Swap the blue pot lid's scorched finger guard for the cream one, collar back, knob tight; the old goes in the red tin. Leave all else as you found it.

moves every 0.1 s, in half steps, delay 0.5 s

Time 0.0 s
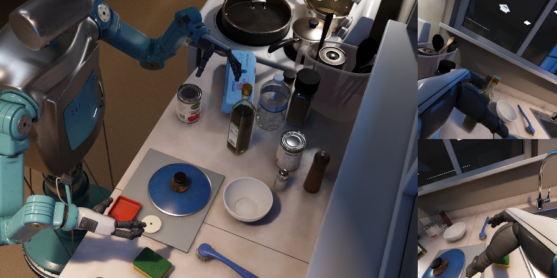C550 R462808440554555564576500436096t515488623i521606624m504606625e379841445 L521793557497537407400501503096t515512623i521394624m504394625e466839626

hold
Lm500502500
Li498500500m500519499
Li496500500m500544485
Li495500500m501555462
Lm502541456
Li498500500m502518469
Lm501504487
Lm500501494
Lm500500495
Rm500498500
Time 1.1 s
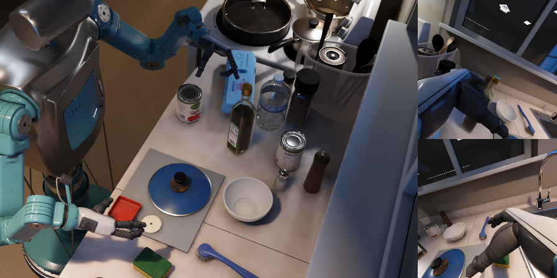C550 R462808440554555564576500436096t515488623i521606624m504606625e379841445 L521793557497537407400501503073t515512623i516395624m505452591e466839626

Ri498500500m500481499
Ri496500500m500456485
Ri495500500m501445462
Rm502459456
Ri498500500m502482469
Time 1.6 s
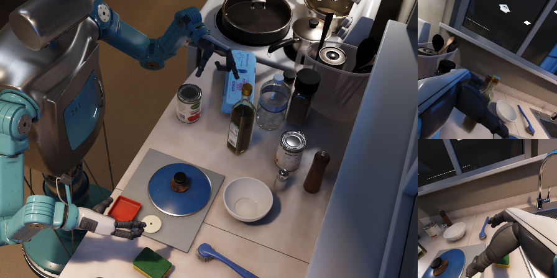C550 R462808440554555564576500436096t515488623i521606624m504606625e379841445 L521793557497537407400501503072t515512623i516395624m506456575e466839626

Rm501496487
Rm500499494
Rm500500495
R500496500e494492497 L500494500
R498484500e483476491 L498482500e499480512
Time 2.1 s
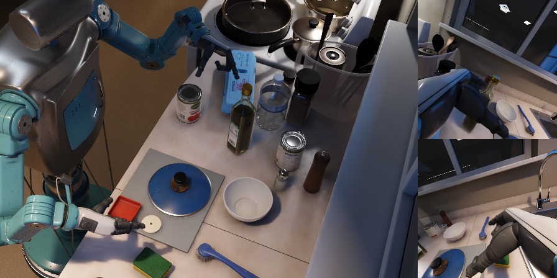C550 R462808440554555564576500436072t515488623i516604624m505545585e379841445 L521793557497537407400501503072t515512623i516395624m506456574e466838626

R498468500e475458490 L498468500e496460520
R498456500e475446490 L498456502e495448518
R498446500e479438486 L498448502e499442516
R500448500e483442487 L500448500e499444512
R500452500e485446491 L502452500e497448510
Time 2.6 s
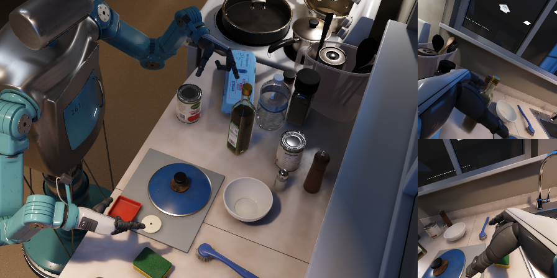C550 R462808440554556564576500436072t515488623i516605624m506544574e379841445 L521792557497537407400501503072t515512623i516395624m506456574e466838626

R500458500e486450495 L500458500e495452508
R500458500e486450495 L500458500e495454508
R502460500e488452497 L500460500e493454507
R502458500e488450497 L500460500e495452508
R500458500e486450495 L502460500e495452508
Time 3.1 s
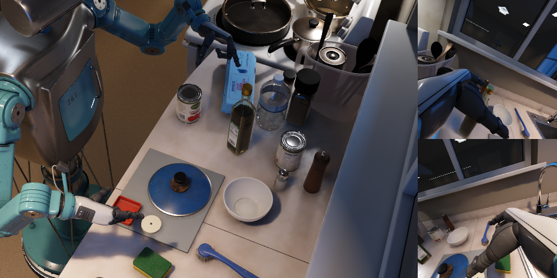C550 R461795440554556564576500436072t515488623i516605624m506544574e373827441 L521780557497537407400502504072t515512623i516395624m506456574e466825630

R500462500e484450495 L502462500e495452508
R500470500e482454501 L502470500e489458511
R502484500e484468501 L500484498e489472511
Re490486499
hold
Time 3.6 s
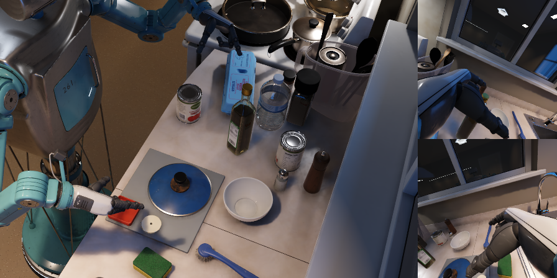C550 R462782440554555564576500436072t515488623i516605624m506544574e369810439 L521767557497537407400501504072t515512623i516395624m506456574e465809633

L502498500
hold
hold
R502512506t500506501i499494501 L495506492504504498500t500494501i500506501
R509530517498498500500t500511501i500489501 L492516479507510493500t500489501i500511501
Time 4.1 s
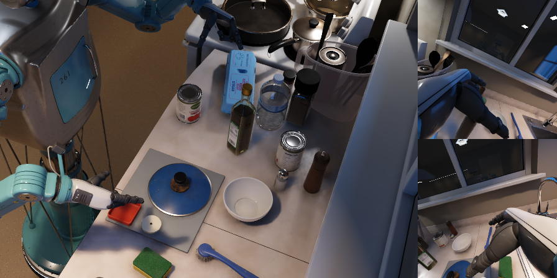C550 R462779440554555564576500436072t515488623i516605624m506544574e366803439 L521764557497537407400501503072t515512623i516395624m506456574e463803635

R516544525498496502500t500512501i500488501 L487526465511518487500t500488501i500512501
R518548529498496502500t500513500i500488500 L480534453517524483500t500487500i500512500
R518550529498496502500t500512500i500487500 L478538448519526482500t500488500i500513500
R518550529498496500500t500513500i500487500 L478540446519526482500t500487500i500513500
R518550529498496500500t500513500i500487500 L478540446518526480500t500494500i500505500
